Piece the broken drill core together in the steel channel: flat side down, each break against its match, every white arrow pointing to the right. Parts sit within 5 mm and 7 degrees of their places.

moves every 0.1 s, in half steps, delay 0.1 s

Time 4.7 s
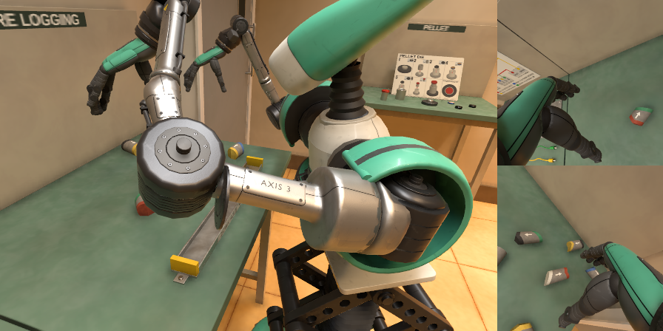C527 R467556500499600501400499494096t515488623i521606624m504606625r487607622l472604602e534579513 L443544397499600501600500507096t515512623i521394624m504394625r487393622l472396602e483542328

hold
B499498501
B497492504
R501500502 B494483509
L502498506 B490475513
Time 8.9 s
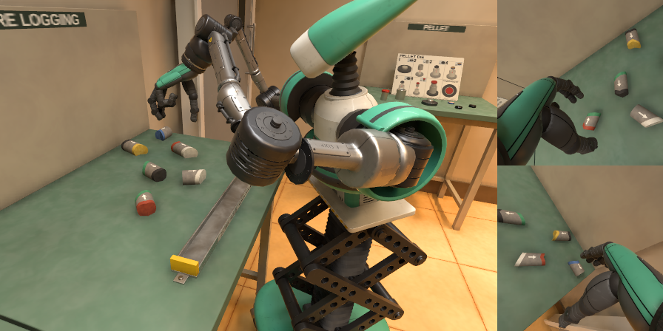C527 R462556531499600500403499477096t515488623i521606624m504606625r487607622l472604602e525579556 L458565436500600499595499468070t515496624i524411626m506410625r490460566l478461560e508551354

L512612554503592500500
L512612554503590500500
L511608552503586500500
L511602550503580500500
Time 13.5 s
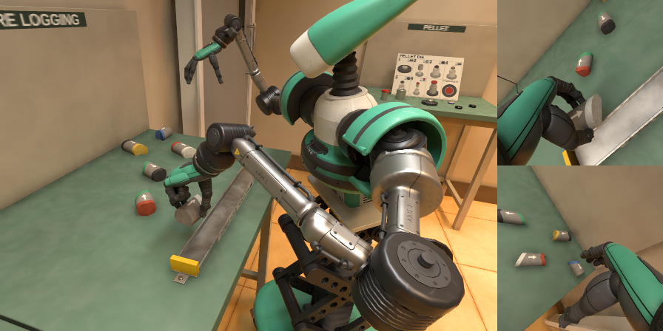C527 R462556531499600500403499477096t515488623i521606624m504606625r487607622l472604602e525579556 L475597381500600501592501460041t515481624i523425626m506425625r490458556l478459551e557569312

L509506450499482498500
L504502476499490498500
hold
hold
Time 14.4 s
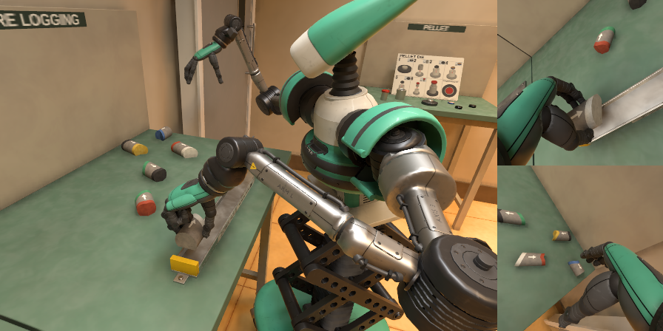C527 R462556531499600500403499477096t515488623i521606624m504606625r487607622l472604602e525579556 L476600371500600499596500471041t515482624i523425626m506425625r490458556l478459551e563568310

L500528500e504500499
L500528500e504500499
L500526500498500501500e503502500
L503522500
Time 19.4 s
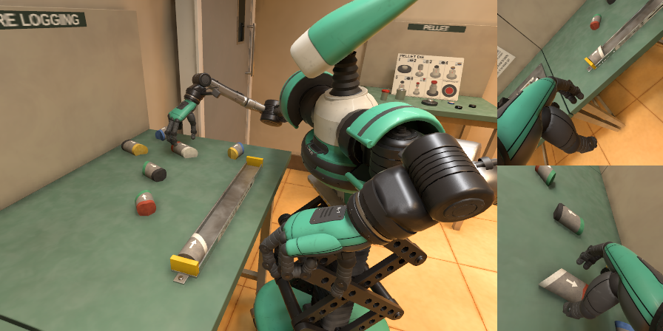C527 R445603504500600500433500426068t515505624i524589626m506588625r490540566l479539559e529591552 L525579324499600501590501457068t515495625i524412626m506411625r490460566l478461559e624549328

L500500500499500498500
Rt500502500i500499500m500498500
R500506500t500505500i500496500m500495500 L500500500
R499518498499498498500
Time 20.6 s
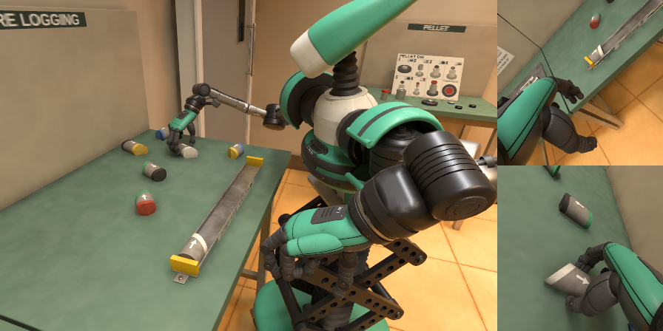C527 R445612504500600499433500425045t515516624i524577626m506576626r490540566l479539559e531595551 L525579324500600500590500457068t515495625i524412626m506411625r490460566l478461559e624549328

Rt500502500i500498500m500498500
Rt501513498i499493499m500492498r500500498l500500499
Rt502523495i499488498m499487497r500500497l500500497
Rt502528493i498485497m499486496
Rr500500497l501501497
Rt502529492i498483496m500484495r500500497l501501498
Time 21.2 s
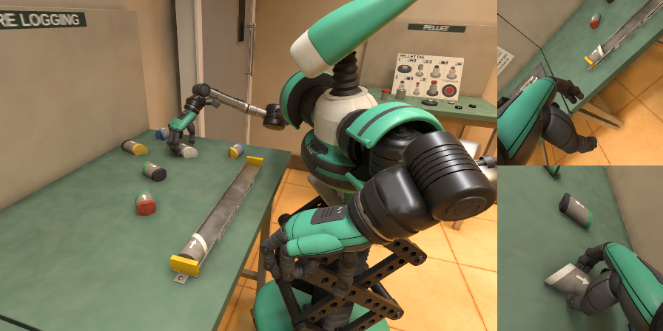C527 R445612504500600500433500425041t515519624i523575626m506575625r490540563l479539556e531595551 L525579324500600500590500457068t515495625i524412626m506411625r490460566l478461559e624549328

R500494500l501501498
R500476500r500500497l500500498
R500452500501500502500
R500428500i499485497m499485496r500501497l500500498
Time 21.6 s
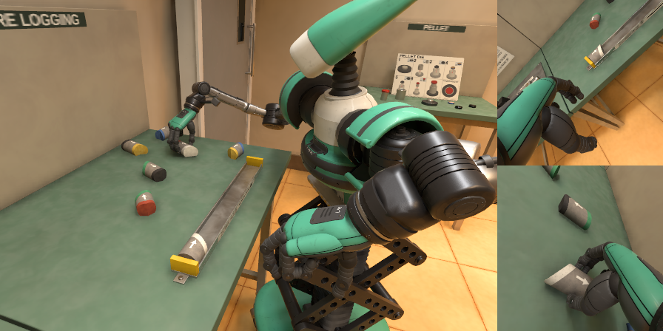C527 R445608504500600500433500425041t515518624i523574625m507574625r490540560l479540554e530593551 L525579324500600500590500457068t515495625i524412626m506411625r490460566l478461559e624549328

R501420494
R505432483500504500500
R513456462500510500500r500501498l500501499
R524480430500520500500
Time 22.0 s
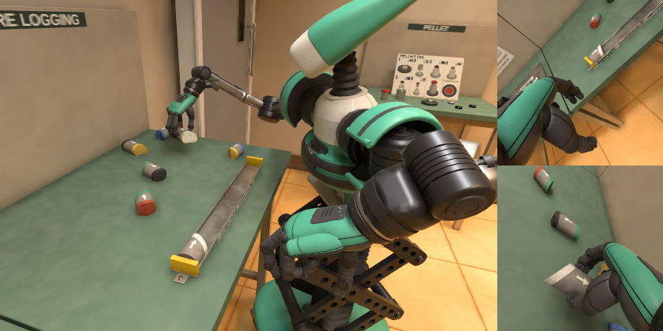C527 R446596500500600500431500428041t515519624i524574626m506575626r490541557l479540552e526587553 L525579324500600500590500457068t515495625i524412626m506411625r490460566l478461559e624549328

R530492407500528500500
R538496390500530500500r499502499l500501499
R540498384500532500500
R540498381500534500500e430508461
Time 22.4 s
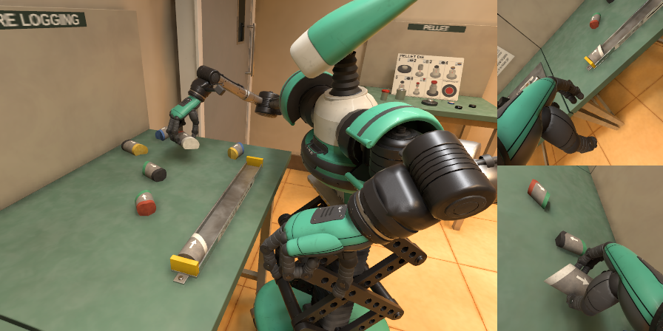C527 R453595479500600501417501444041t515519624i524574626m506574626r490543556l478542551e520581553 L525579324500600500590500457068t515495625i524412626m506411625r490460566l478461559e624549328

R538498380500534500500e409544427
R538496378498532501500
R541496378498532501500
R541494378500534500500e402506381
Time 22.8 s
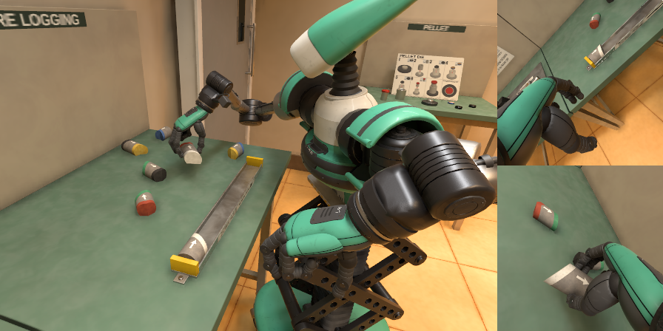C527 R461595454500600500406500465041t515519624i524574626m506575626r490543556l478542551e501590534 L525579324500600500590500457068t515495625i524412626m506411625r490460566l478461559e624549328

R542496380500534500500e406466386
R539496382501534502500e413440385
R540498384500534500500e424422382
R539500382500534500500e437396379
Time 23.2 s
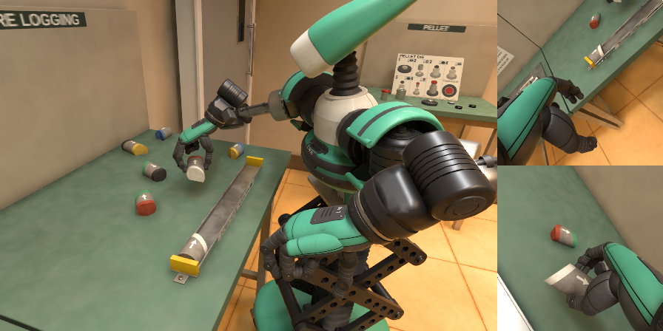C527 R469595429500600500401500489041t515519624i524574626m506575626r490543556l478542551e483580509 L525579324500600500590500457068t515495625i524412626m506411625r490460566l478461559e624549328

R540502384500534500500e456388374
R539506385500534500500e478400364
R539510385498534501500e500424362
R535514390498532501500e516446367
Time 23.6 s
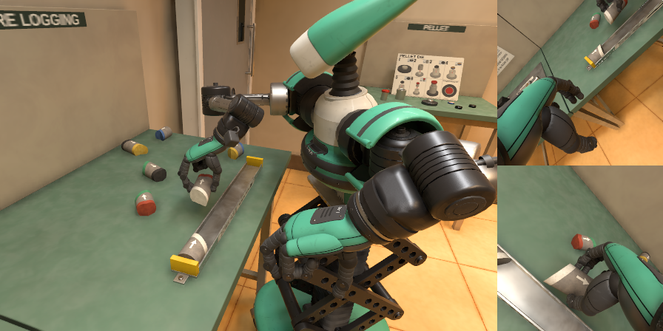C527 R477597405500600501401500514041t515519624i524574626m506574626r490543556l478542551e477560481 L525579324500600500590500457068t515495625i524412626m506411625r490460566l478461559e624549328

R532512405498526501500e525456388
R523510433498518501500e524464422
R514502460497510500500e518470455
R506498485
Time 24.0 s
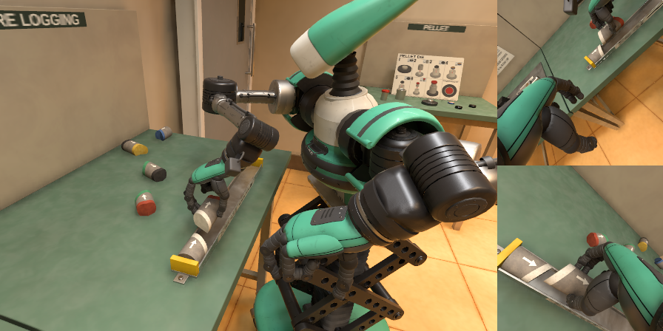C527 R482600389500600501404499528041t515519624i524574626m506574626r490543556l478542551e482552463 L525579324500600500590500457068t515495625i524412626m506411625r490460566l478461559e624549328

hold
R500496503500500500500
hold
hold
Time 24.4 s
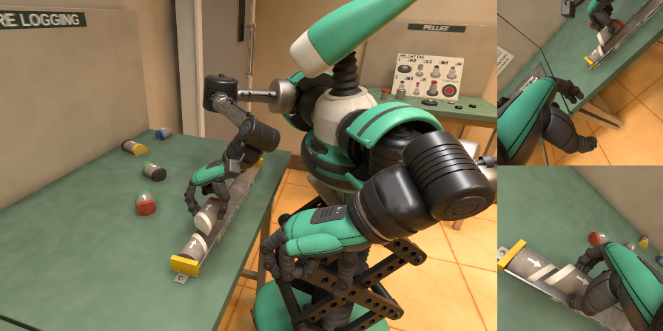C527 R482600389500600501404500528041t515519624i524574626m506574626r490543556l478542551e482552463 L525579324500600500590500457068t515495625i524412626m506411625r490460566l478461559e624549328

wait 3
R501496502
hold
hold
R496496498e502492499
R493498495e503484498
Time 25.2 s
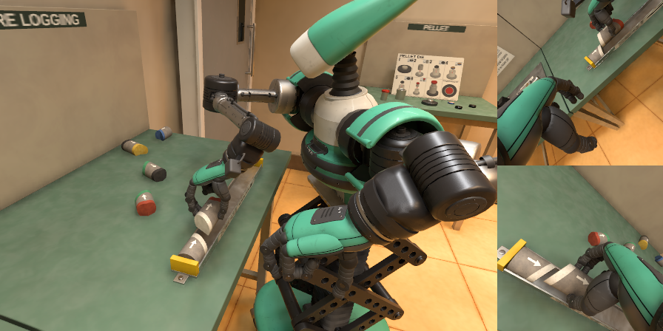C527 R482600389500600501404500528041t515519624i524574626m506574626r490543556l478542551e482551463 L525579324500600500590500457068t515495625i524412626m506411625r490460566l478461559e624549328

R496502495e503482498
R499508498e502488499
R500514500e500498500
R501522502e500506500
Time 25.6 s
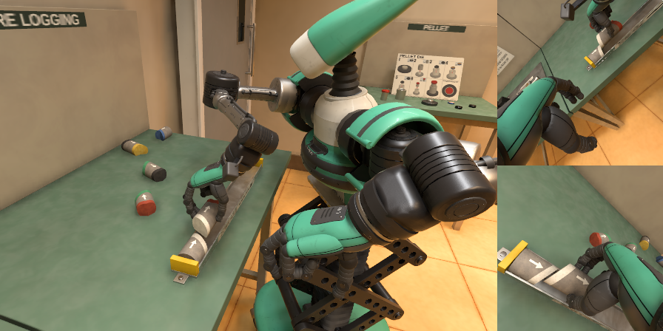C527 R481602388500600501404500528041t515519624i524574626m506574626r490543556l478542551e483549462 L525579324500600500590500457068t515495625i524412626m506411625r490460566l478461559e624550328

R501528502e498512501
R501526502e499512498
R500522500e499512498
R500514500e500508497
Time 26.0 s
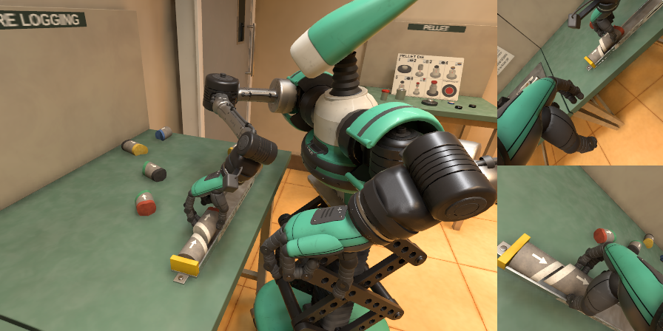C527 R482608388500600501404500528041t515519624i524574626m506574626r490543556l478542551e483552462 L525579324500600500590500457068t515495625i524412626m506411625r490460566l478461559e624549328

R500508497e500512500
R500506497e500516497
R499502496
R499500496
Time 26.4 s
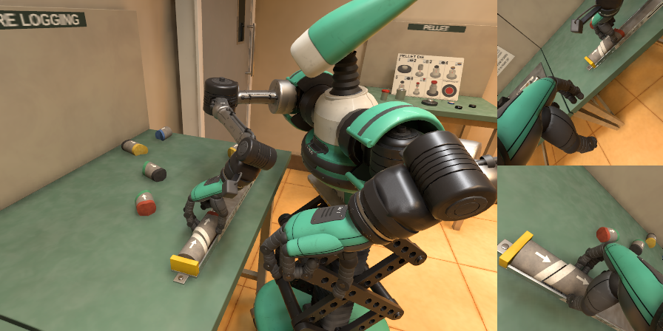C527 R481610388500600501404500528041t515519624i524574626m506574626r490543556l478542551e483554462 L525579324500600500590500457068t515495625i524412626m506411625r490460566l478461559e624549328

hold
hold
hold
R500500500t501515498i499492499m500492498
R500502500t499500500i500499500m500499500
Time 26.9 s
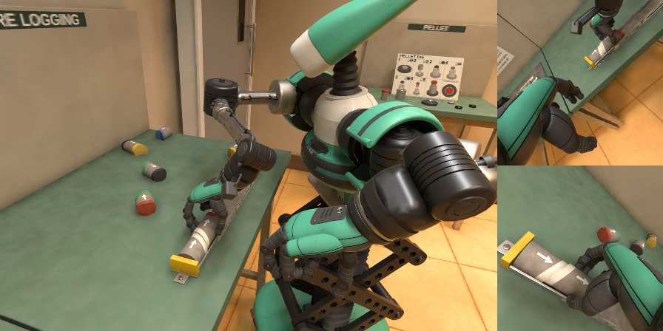C527 R481610387500600501404500528041t515518624i524575626m506575626r490543556l478542551e483554461 L525579324500600500590500457068t515495625i524412626m506411625r490460566l478461559e624549328

Rt500499500i500501500m500501500
Rt500499500i500502500m500502500
Rt500499500i500503500m500503500
Rt500498500i500503500m500503500
Rt500494500i500507500m500509500r500499504l500499503
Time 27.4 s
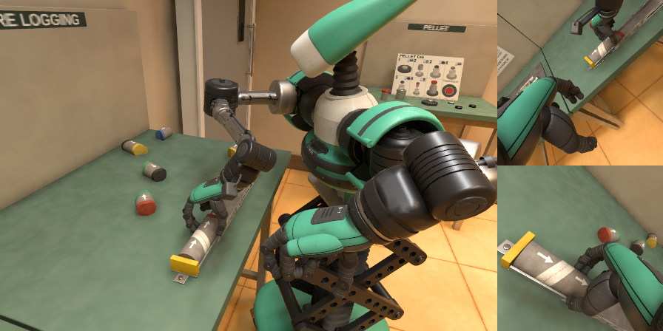C527 R481610387500600501404500528046t514516625i524577626m506576626r490543556l478542551e483555461 L525579324500600500590500457068t515495625i524412626m506411625r490460566l478461559e624549328

Ri500505500m500507500
Rt501497500m500504500r500498507l501498506
R500496500t501498500i500502500l501499503
R500482500497500500500t501494500i500506500m500505500r500501503l500500503
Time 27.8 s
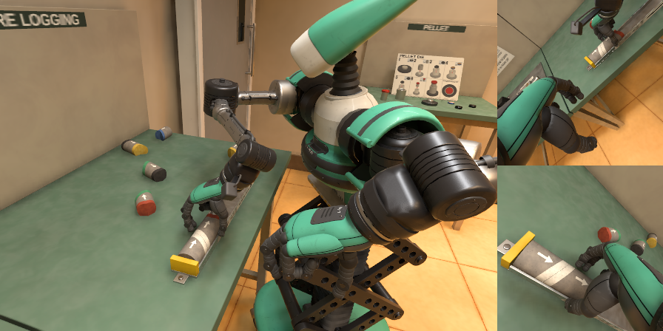C527 R481610387500600501404500528057t515511625i524582626m506584626r490541561l478540555e483555461 L525579324500600500590500457068t515495625i524412626m506411625r490460566l478461559e624549328

R498466501r500500502l500500502
R494450505498498501500r500500502
R480446513500490500500r500499503e496450527
R455452531500478500500r500500501l501500501e494422556
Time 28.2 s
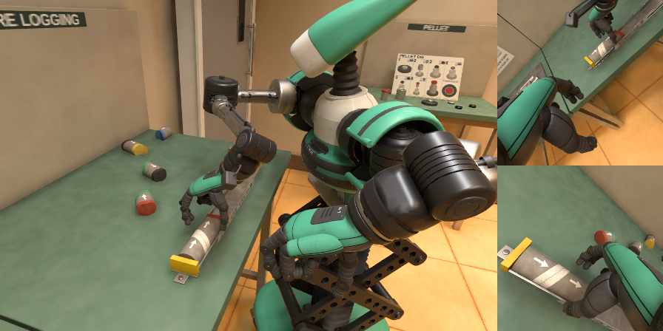C527 R480602388500600499404500527067t515505625i524588626m506588626r490541565l478540558e482549464 L525579324500600500590500457068t515495625i524412626m506411625r490460566l478461559e624549328

R431468548500466500500r500499501e487438587
R409484560500458500500e483472611
R400502567500452497500l500499501e480516623
R396512568499448498500e489528627
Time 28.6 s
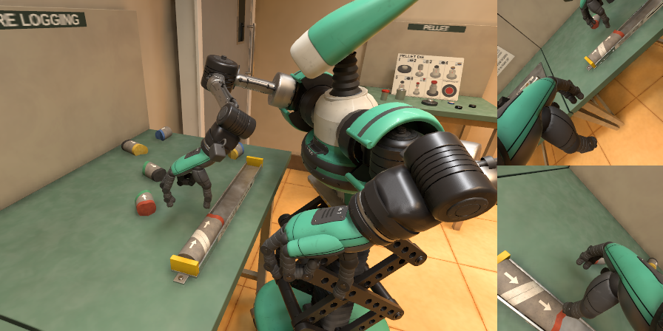C527 R465597398500600500400500502068t515505625i524588626m506588626r490540566l479540559e479542486 L525579324500600500590500457068t515495625i524412626m506411625r490460566l478461559e624549328

R397522567498450501500
R402524563498452501500
R415524557500458500500
R437520543498470501500
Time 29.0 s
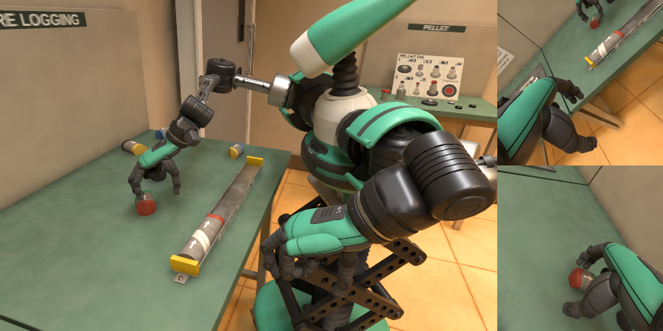C527 R444601411501600500406500467068t515505625i524588626m506588626r490540566l478539560e480549506 L525579324500600500590500457068t515495625i524412626m506411625r490460566l478461559e624549328

R462512526498482501500
R483506511
hold
R500500500500500500500
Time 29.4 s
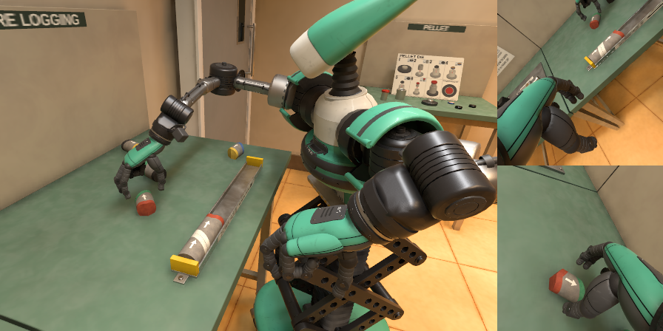C527 R437604416500600499410500456068t515505625i524588626m506588626r490540566l478539560e480551510 L525579324500600500590500457068t515495625i524412626m506411625r490460566l478461559e624549328

hold
hold
R500508497501498502500t500503500i500498500m500496500
R500520497t500504500i500496500m500495500
R500530497m500495500
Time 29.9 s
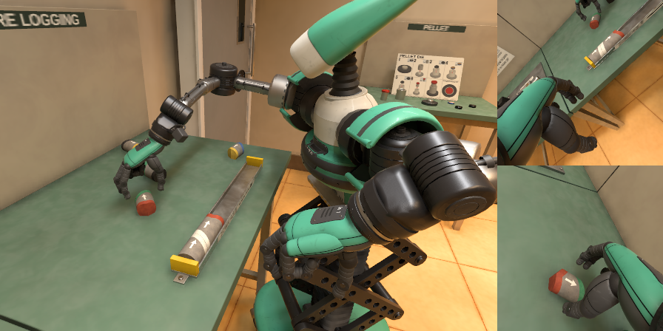C527 R437605415500600500411500455066t515506625i524587626m506587626r490540566l478539560e480552510 L525579324500600500590500457068t515495625i524412626m506411625r490460566l478461559e624549328

R500534497t499504500i500496500m500495500e498508494
R502530499t499503500i500496500m500495500
R500522500t500503500i500496500m500494500
R500514500t500503500i500496500m500494500
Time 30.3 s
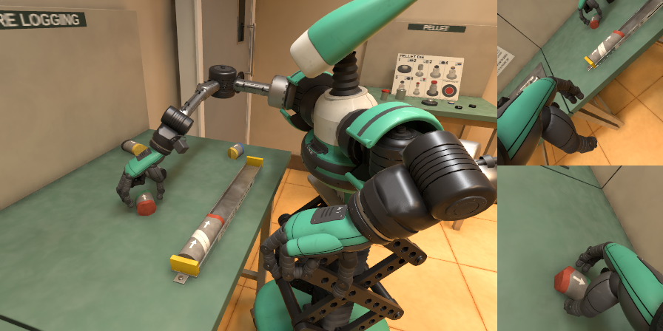C527 R437611415500600500411500455056t515510625i524582626m506580626r490540566l478539560e480553509 L525579324500600500590500457068t515495625i524412626m506411625r490460566l478461559e624549328

R500508500t500504500i500495500m500494500
Rt500504500i500495500m500497500
Rt500504500i500494500m500500499
Rt500504500i500494500
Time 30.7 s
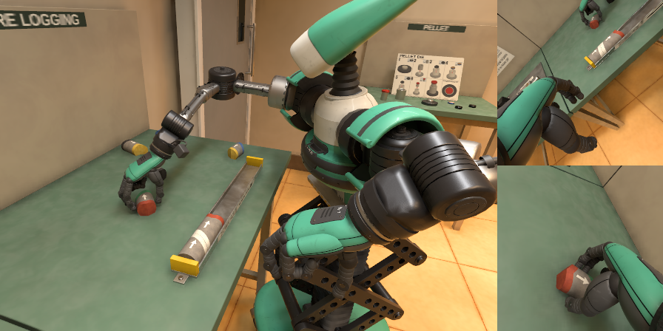C527 R437613415500600500411500455046t515514625i524576626m506576626r490540566l478539560e480554509 L525579324500600500590500457068t515495625i524412626m506411625r490460566l478461559e624549328

Rt500505500i500499500
Rt501510499i499495499m500494499r500500499l501500499
Rt502520496i499489498m500489498r500500497l501500497
Rt502529492i498484496m500485496
Rt502528493r500500497
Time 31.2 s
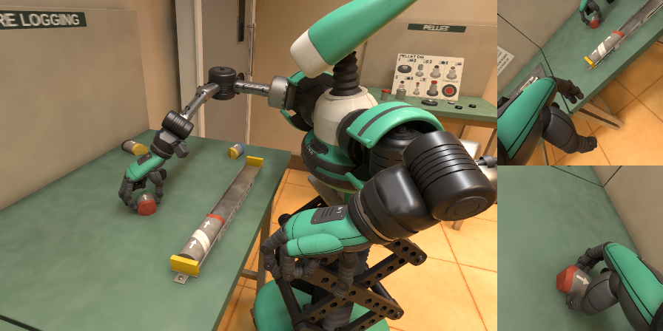C527 R437613415500600500411500455042t515517625i524575626m506575625r490540564l479539558e480554509 L525579324500600500590500457068t515495625i524412626m506411625r490460566l478461559e624549328

R500494500t502529492i498483496m499485496r500500497l501501497
R500478500i499483496
R500458500r500500497
R500434500r500501497l500500498
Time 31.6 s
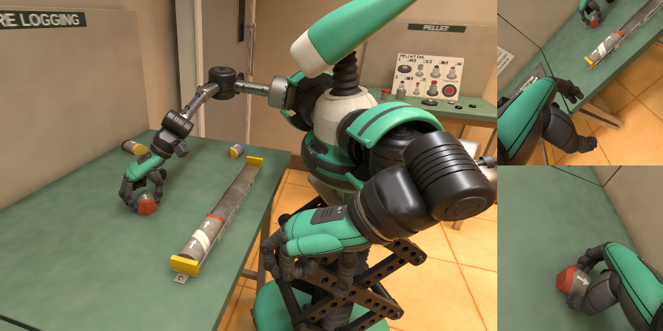C527 R437610415500600500411500455041t515517624i524574625m506574625r490540561l479540555e480553509 L525579324500600500590500457068t515495625i524412626m506411625r490460566l478461559e624549328

R503420500e503468498
R513426497500504500500t503530492r500501497l500500498e503464495
R529448495502512499500e503468495
R555474489502524499500e500474484
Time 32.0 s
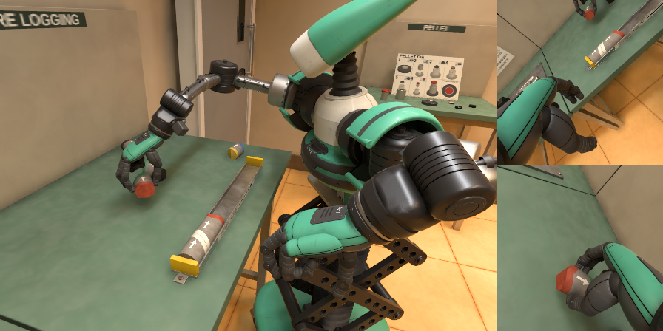C527 R439597415500600500410500457041t515517624i524574625m506574625r490540558l479540552e481546509 L525579324500600500590500457068t515495625i524412626m506411625r490460566l478461559e624549328

R582488484500536500500r500501499l500501499
R602498480500544500500
R612500480500546500500
R615506480502548499500r500501499l500501499e494482425
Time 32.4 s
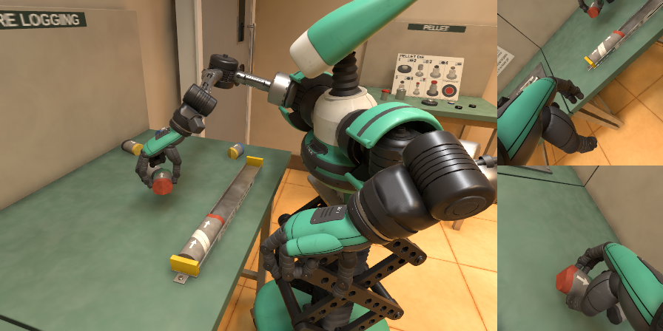C527 R456595412500600499402500482041t515517624i524574625m506574625r490541557l478541551e480543501 L525579324500600500590500457068t515495625i524412626m506411625r490460566l478461559e624549328

R612510480502550499500e497484410
R607514481503548500500e503478408
R599516483503542500500e515460409
R574510487502532499500e524452427
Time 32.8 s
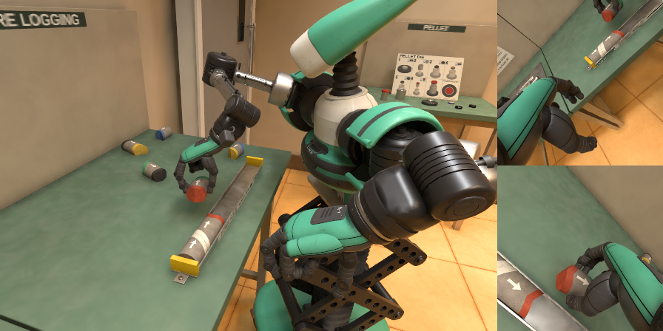C527 R478597408500600500401500515041t515517624i524574625m506574625r490542556l478542551e481537483 L525579324500600500590500457068t515495625i524412626m506411625r490460566l478461559e624549328

R548508493502522499500e517470453
R522502498
R507500499
hold
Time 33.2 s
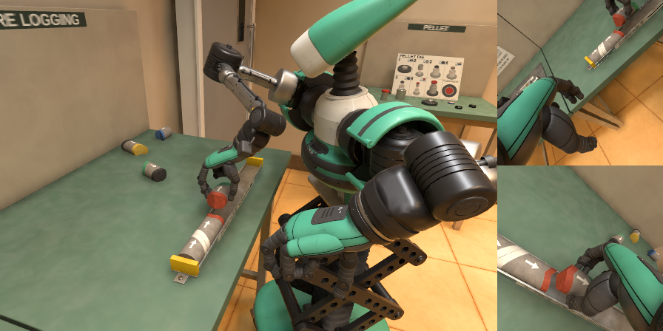C527 R487599406499600500404499528041t515517624i524574625m506574625r490542556l478542551e483533477 L525579324500600500590500457068t515495625i524412626m506411625r490460566l478461559e624549328

R500498500
hold
hold
R499510498502500499500
R498520497503500498500
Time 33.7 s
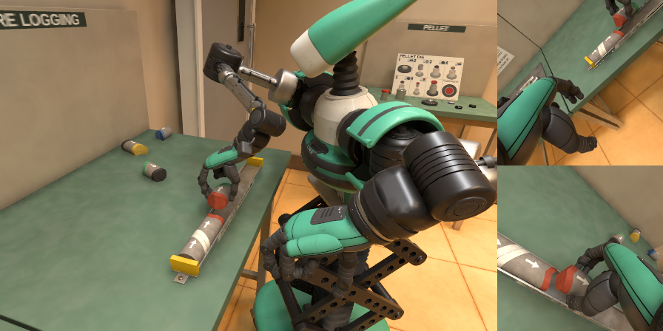C527 R487600406500600501404500528041t515517624i524574625m506574625r490542556l478542551e483534476 L525579324500600500590500457068t515495625i524412626m506411625r490460566l478461559e624549328

R499528498
R500528500
R500528500
R501526502
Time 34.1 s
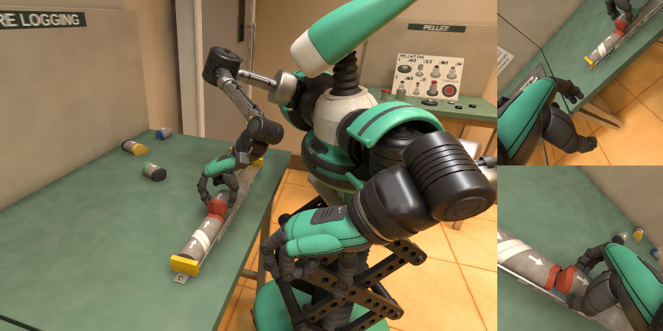C527 R487605406501600502404500528041t515517624i524574625m506574625r490542556l478542551e482537475 L525579324500600500590500457068t515495625i524412626m506411625r490460566l478461559e624549328

R500520500
R502514499
R500508497
R500506497
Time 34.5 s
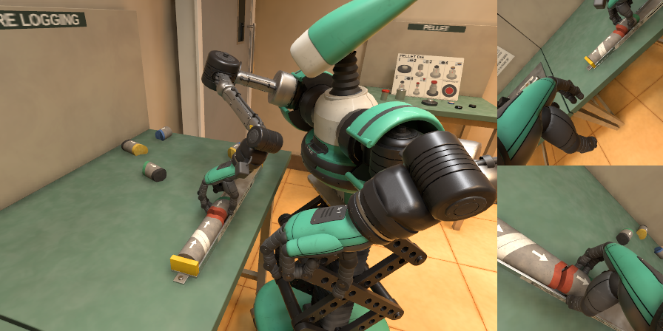C527 R487610406501600502404501528041t515517624i524573625m506574625r490542556l478542551e481539474 L525579324500600500590500457068t515495625i524412626m506411625r490460566l478461559e624549328

R499502496
R499502496
R499502496500500500500
hold
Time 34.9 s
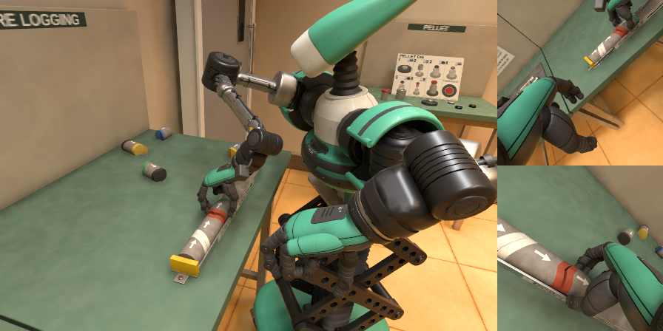C527 R487610405501600502404500528041t515517624i524573625m506573625r490542556l478542551e482539473 L525579324500600500590500457068t515495625i524412626m506411625r490460566l478461559e624549328

hold
R500504500t501523495i499488498m500489497r500501500
Rt500508499i500496499m500496499
Rt500499500i500501500m500501500r500499500
Rt500499500i500502500r500499500
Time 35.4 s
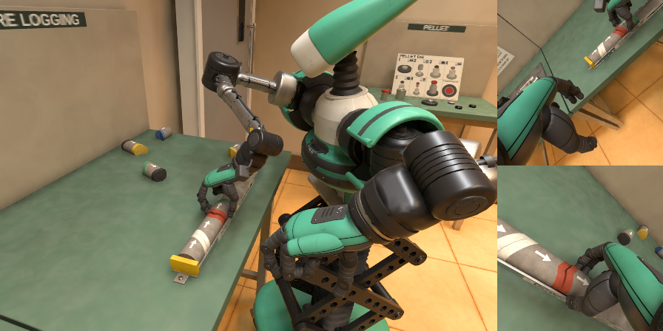C527 R486610405500600502404500528043t515515625i524573625m506573625r490543556l478542550e482539473 L525579324500600500590500457068t515495625i524412626m506411625r490460566l478461559e624549328

Rt501499500i500503500m500503500
R500504500t500499500i500504500m500503500
Rt500496499i500507500m500506500r500500501l500499501
Rt500495500i500507501m500510501r500499504l500499503
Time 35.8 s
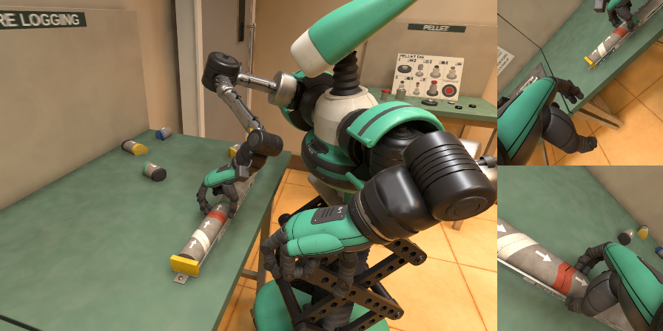C527 R486611405500600502404500528048t515513624i524577625m506575624r491542556l478541551e482539473 L525579324500600500590500457068t515495625i524412626m506411625r490460566l478461559e624549328

Rt500497500i500505500m500511501l501498506
Rt500500501i500501500r500499507
R500488500t500496500i500505500m500505500l500499502
R501470502497500500500t500495500i500506500l500500502e503480510
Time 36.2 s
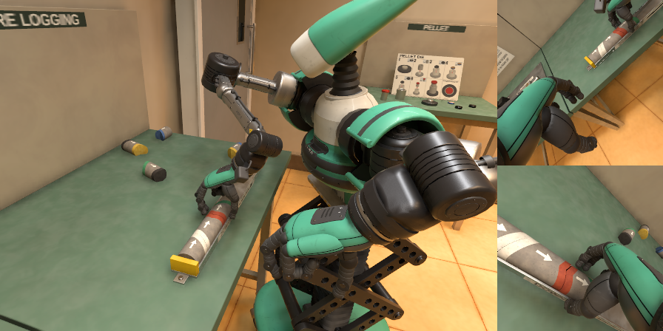C527 R486611405501600502404500528058t515510625i524582625m506585625r491540562l479539556e482539473 L525579324500600500590500457068t515495625i524412626m506411625r490460566l478461559e624549328

R497454505497496500500r499500502
R487444513498492501500r499500502l501500503
R465448530500482500500i500501500
R447464552499468498500r500500501
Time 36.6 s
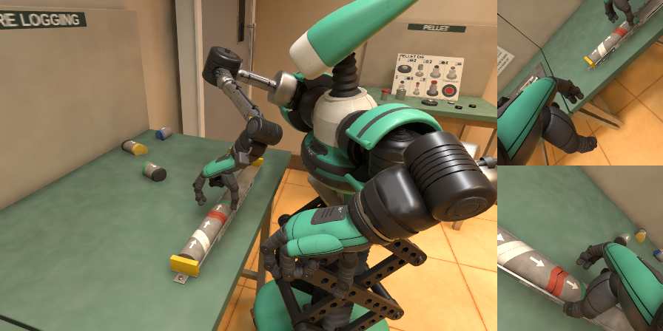C527 R484601406500600500403500524067t515505625i524588625m506588625r490540565l479539558e482534481 L525579324500600500590500457068t515495625i524412626m506411625r490460566l478461559e624550328

R426480571499456498500l500500501e500498638
R415492583500450500500e511512655
R412498588500448500500e527522655
R413504587500446500500e538536651
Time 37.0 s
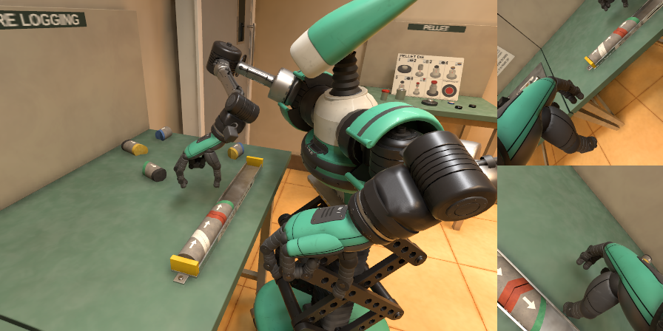C527 R469598421501600500400501493068t515505625i524588625m506588625r490540566l479539559e484536511 L525579324500600500590500457068t515495625i524412626m506411625r490460566l478461559e624550328

R411500587498446501500e550542634
R412506588499446498500e554544616
R410512589499446498500e555542594
R409516588498446501500e546536568
